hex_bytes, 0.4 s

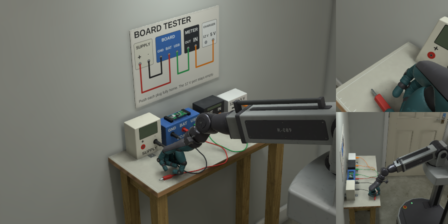R -36 1026 1532, -17 94 -28, -81 3 58, 6, tips 17 30 104, 18 66 105, 7 36 86, -8 31 78, -19 33 70. Base. Camera 1041, -2 46 89, 100 4 0

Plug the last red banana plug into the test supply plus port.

83280687079F80390AEEE800800800800800800800800800800800800800800800800800800
